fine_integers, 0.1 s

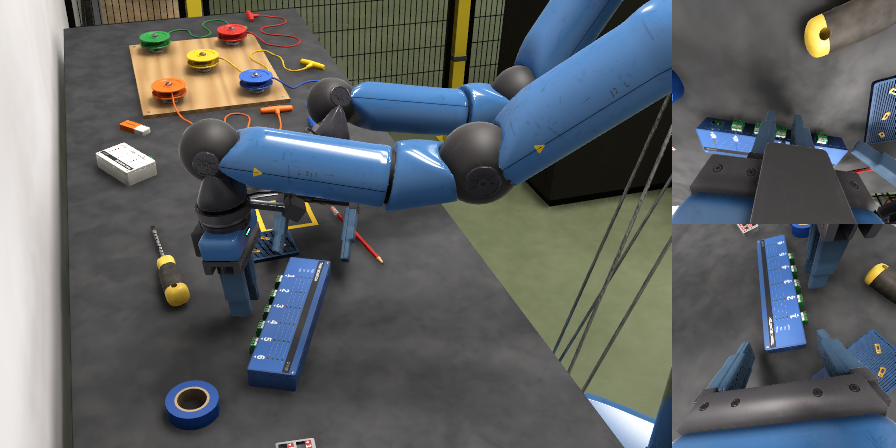R 566 119 891, 8 70 -71, 99 -12 0, 88. L 648 231 884, -12 1 -99, -12 -99 0, 25. Base. Camera 475 1090 1565, 5 -84 -54, -100 -6 0
56600,11893,89120,-18753,-16695,-7780,8800,64768,23092,88386,-31247,1836,1935,2477,0,0,0

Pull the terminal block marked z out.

56801,13189,87840,-18756,-16692,-7770,4800,63841,23186,87403,-31246,1837,1945,2477,14,9,-6
